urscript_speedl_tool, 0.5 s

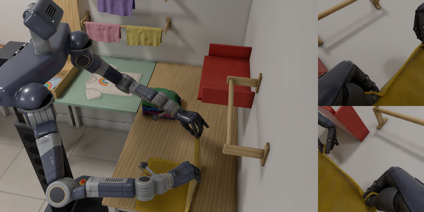R 134 965 723, 57 76 31, 67 -65 36, 0, tips 12 43 125, 22 51 126, 1 52 128, -13 47 122, -28 49 110. L 171 966 941, 52 76 -39, -60 65 46, 0, tips 14 -39 125, 22 -51 126, 3 -48 126, -12 -47 122, -28 -88 110. Base. Camera 1982, 0 64 77, 100 0 0

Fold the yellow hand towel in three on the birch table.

speedl(in_tool([-0.037, -0.004, 0.077, -0.03, -0.04, 0.03]), a=5) # right
rq_move(255) # right
set_thumb([0.000, 0.000, 0.000]) # right
set_index([0.000, 0.000, 0.000]) # right
set_middle([0.000, 0.000, 0.000]) # right
set_ring([0.000, 0.000, 0.000]) # right
set_little([0.000, 0.000, 0.000]) # right
speedl(in_tool([-0.028, -0.002, 0.080, 0.03, -0.03, -0.04]), a=5) # left
rq_move(255) # left
set_thumb([0.000, 0.000, 0.000]) # left
set_index([0.000, 0.000, 0.000]) # left
set_middle([0.000, 0.000, 0.000]) # left
set_ring([0.000, 0.000, 0.000]) # left
set_little([0.000, 0.000, 0.000]) # left
set_base([0.000, 0.000, 0.000])
